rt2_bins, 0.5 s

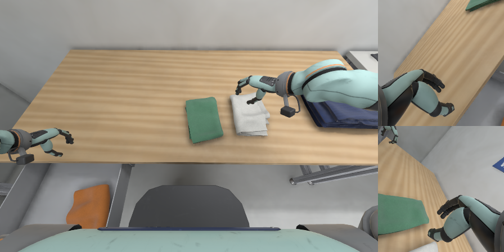R 454 -189 991, 18 18 -97, 68 69 25, 35, tips 13 15 104, 18 63 105, 4 63 105. L 308 440 890, -16 2 -99, -98 14 16, 37, tips 13 -14 104, 18 -64 105, 3 -64 106. Base. Head 0 53. Camera 129 1 1352, 50 0 -87, 0 -100 0

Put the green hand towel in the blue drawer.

0 128 128 128 128 128 128 144 128 128 128 128 128 128 128 128 128 178 70 134 127 122 128 137 128 128 128 128 128 128 128 128 128 128 128 128 128 128
